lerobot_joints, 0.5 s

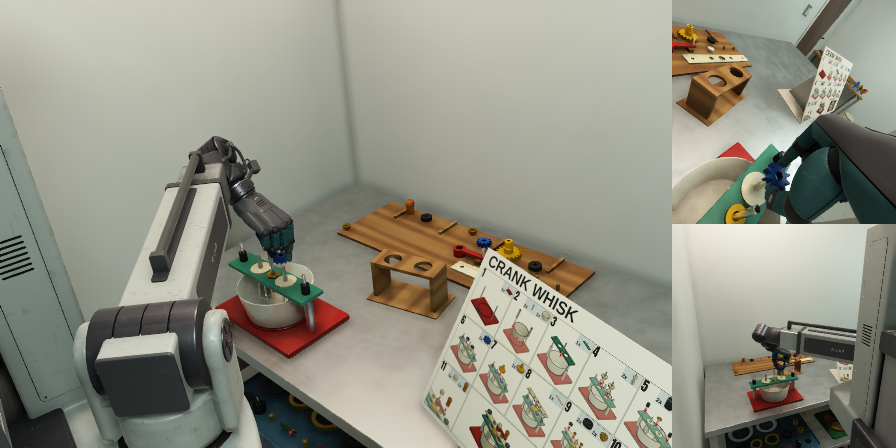R joints -59 94 59 -34 -114 117, 389 362 1033, 2 -2 -100, 39 -92 2, 8, tips 16 26 122, 16 65 123, 7 33 70, -8 29 64, -17 31 57. Torso joints 696. Base. Camera -63 -720 1701, 42 78 -47, 84 -52 -11
{"j1.pos": -58.7, "j2.pos": 93.7, "j3.pos": 59.4, "j4.pos": -33.7, "j5.pos": -113.9, "j6.pos": 117.3, "grip.pos": 9, "thumb_x.pos": 15.5, "thumb_y.pos": 26.0, "thumb_z.pos": 121.5, "index_x.pos": 15.6, "index_y.pos": 65.5, "index_z.pos": 122.5, "middle_x.pos": 7.4, "middle_y.pos": 32.7, "middle_z.pos": 69.8, "ring_x.pos": -7.8, "ring_y.pos": 28.9, "ring_z.pos": 64.3, "little_x.pos": -16.9, "little_y.pos": 31.0, "little_z.pos": 56.6, "t1.pos": 696.3, "forward.pos": 0.0, "left.pos": 0.0, "turn_left.pos": 0.0}

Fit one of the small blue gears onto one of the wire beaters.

{"j1.pos": -58.7, "j2.pos": 92.4, "j3.pos": 58.8, "j4.pos": -33.6, "j5.pos": -112.6, "j6.pos": 117.6, "grip.pos": 0, "thumb_x.pos": 16.3, "thumb_y.pos": 39.6, "thumb_z.pos": 117.6, "index_x.pos": 17.1, "index_y.pos": 53.6, "index_z.pos": 119.9, "middle_x.pos": 7.3, "middle_y.pos": 32.8, "middle_z.pos": 69.5, "ring_x.pos": -8.0, "ring_y.pos": 29.1, "ring_z.pos": 63.0, "little_x.pos": -16.5, "little_y.pos": 31.0, "little_z.pos": 57.4, "t1.pos": 696.3, "forward.pos": -0.1, "left.pos": 0.0, "turn_left.pos": 0.0}
